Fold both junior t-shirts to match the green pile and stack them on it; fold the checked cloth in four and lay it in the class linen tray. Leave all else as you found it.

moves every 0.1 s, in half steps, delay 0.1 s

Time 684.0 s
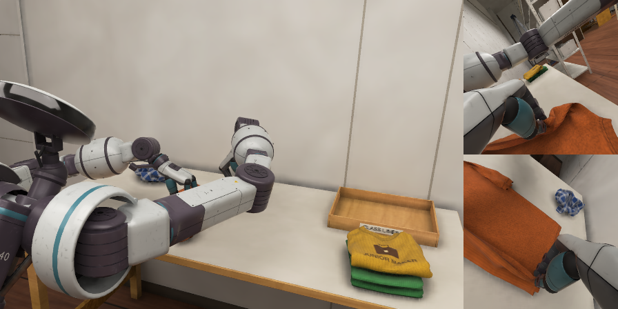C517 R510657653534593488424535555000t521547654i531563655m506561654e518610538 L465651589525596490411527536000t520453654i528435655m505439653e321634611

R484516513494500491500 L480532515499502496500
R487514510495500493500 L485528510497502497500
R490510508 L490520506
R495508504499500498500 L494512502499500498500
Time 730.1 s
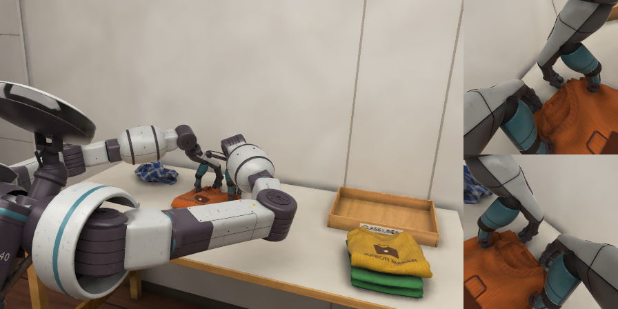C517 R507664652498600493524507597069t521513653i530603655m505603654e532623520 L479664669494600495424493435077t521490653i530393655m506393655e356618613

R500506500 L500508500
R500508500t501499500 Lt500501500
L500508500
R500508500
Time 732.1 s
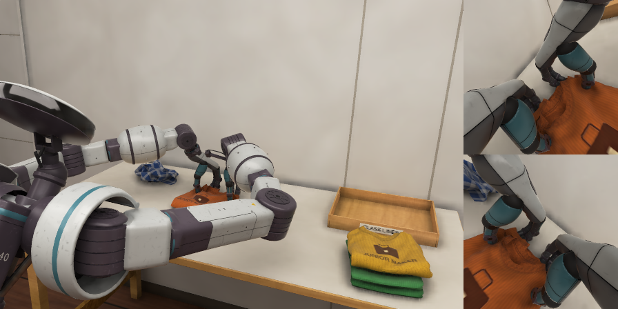C517 R505664649497599487520513597050t521523653i530597654m506590654e532623521 L478664666490599492422487438058t521480653i530397655m506407655e356618613

R495508493492498501500m500495500 L495508493494502507500t500497500m500505500
R497510493492498501500t500504500i500495500m500495500 L497508493494502507500t500497500i500505500m500505500
R497510493492498501500t500504500i500496500m500495500 L497510493496502506500t500497500i500505500m500505500
R497508493492496501500i500496500m500495500 L494510491497504508500t500496500i500505500m500506500
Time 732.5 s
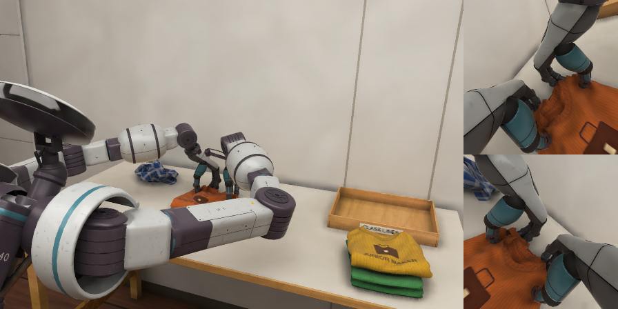C517 R504664648497599484519516597042t521527653i529594654m506584654e531622522 L477664664488599489422484439050t521477653i530400655m506413655e357617613

R495508493492496501500t500504500i500496500m500495500 L493508492i500505500m500506500
R495508493492498501500t500504500i500496500m500495500 L495508493494502507500t500496500i500505500m500506500
R495508493492498501500t500504500i500496500m500495500 L495508493494502507500t500496500i500505500m500506500
R497508493492498501500t500504500i501496500m500495500 L495508493496502506500t500496500i500505500m500506500
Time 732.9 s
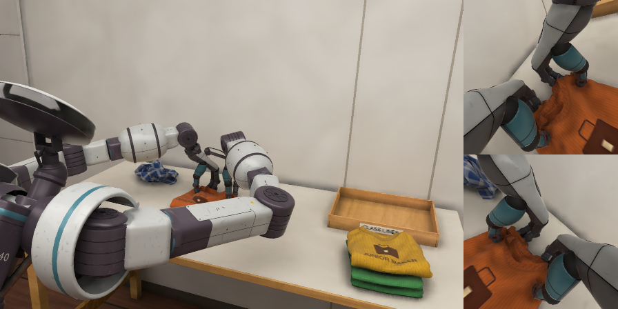C517 R503664647496598480517520596032t521531653i529590654m506578655e531622522 L476664662484598487421480441040t521473653i529405654m506419655e358617613

Rt500504500i501496500m500495500 Lt500496500i500505500m500506499
Rt500504500m500495500 Lt500496500i500504500m500506499
Rt500504500i500497501m500494500 Lt500496500i500504500m500506500
Rt500505500i500497501m500494500 Lt500495500i500504500m500505500
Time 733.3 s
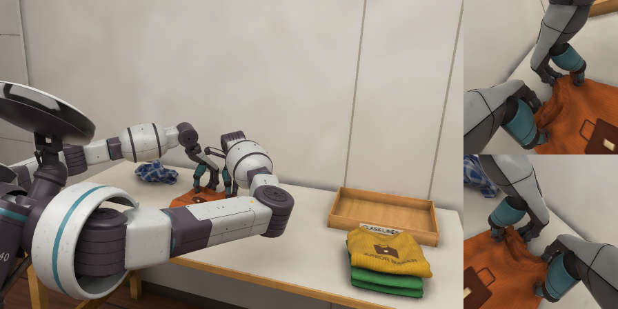C517 R503664646496597478516523596023t521535653i530586654m506572655e531621523 L475664661483598487421479442030t521468653i529410654m506426654e358617613

R500508500t500505500i500496501m500494500 L498506501499500503500t500495500i501504500m500505500
Rt500505500i500494500m500494500 L498508501t500495500i501504500m500506500
Rt500506500i500493500m500493500 Lt500495500i500504500
Rt500506500i500493500m500493499 Lt500495500i500504501m500506500
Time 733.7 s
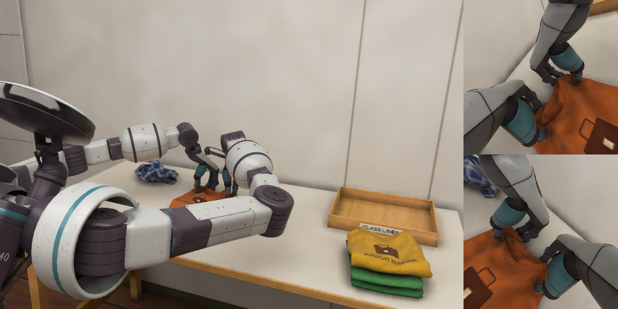C517 R503664646496597478516523596014t522539654i530581655m505566656e530621523 L475664661483598487421478442019t522464654i530415654m506432655e358617613

Rt500507499i500494499 Lt500494499i500504500m500506499
Rt500503499i500493500 Lt500494499i500505500m500506499
Ri500493500 L497508499t500493500i500506500
Ri500494500 Lt500499500m500502499
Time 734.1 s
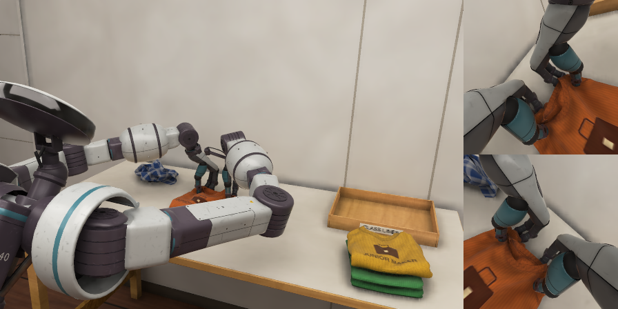C517 R503665646496597477516523596009t522539654i530574655m505564656e530622523 L475664661482598486421478442012t522461654i530420655m505436656e358617613

Ri500492499m501497498 L498506501i500505500
Ri500492499 Li500506500
Ri500492499 Li500506500
Rt500507499i499496499 Li500507500
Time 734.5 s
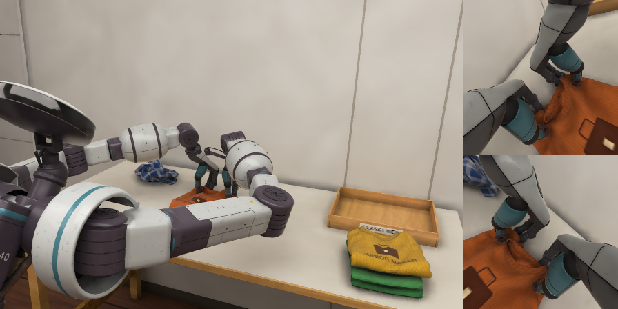C517 R503665646496597477516523596008t522537654i530568656m506563656e530622523 L475664661482597486421478442011t522462654i530425655m505436655e358617613

Rt501516496i499492496m500494497 Li500508499
Rt502524493i499487494m501492496 Li500508499
Rt502527491i499484493m501490495 Li500509499
Ri499485494 Lt500495499i500505499
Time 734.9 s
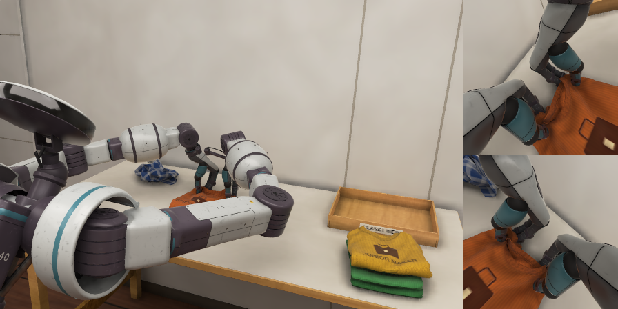C517 R502665646496597477516523596005t522539654i530566654m506563656e530622523 L475665661482597486421478442009t522463654i530431656m505436655e358617613

Lt500486497i499508497m501505498
Lt501478494i499512495m501508497
Lt502473491i499515493m501510495
Li499515494
hold
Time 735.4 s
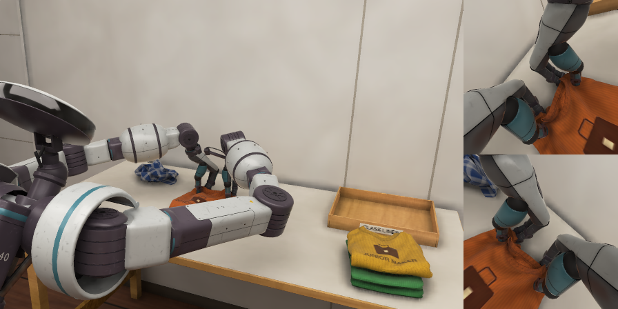C517 R502665646496597477516523596004t521540654i529565654m506563655e530621523 L475665661482597486422477442004t521460654i530434655m505437656e359617613

hold
hold
hold
Lt502475492
hold
hold
Li500515494
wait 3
R502498499502500499500 L498498501
R501492497 L497492499502500499500
R500484496504500499500 L497484497
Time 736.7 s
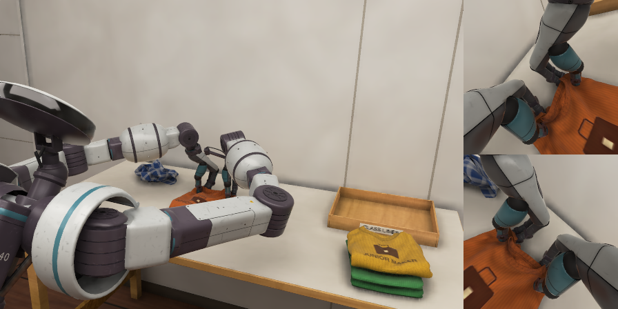C517 R502664646496597478516523596004t521540654i529565654m506563655e530621523 L475664661482597486422477442004t521460654i530434655m505437655e358617613

R498474494504500499500 L495474498503500497500
R497466493506500498500 L494466496503500497500
R496460489506500498500 L494460491503500497500
R495458487506500500500 L493458488504500494500
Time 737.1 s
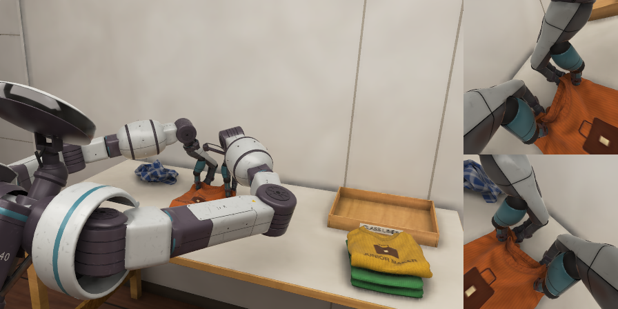C517 R502658645498598481517519597004t521540654i529565654m506563655e532620522 L474658660484598488421480442004t521460654i530434655m505437655e356615613

R494458485506500500500 L490456487504500494500
R491460484508500499500e514482481 L488458487504500494500e474480504
R491460482508500499500 L490460485504502494500
R490458480508500499500 L486460482504502494500
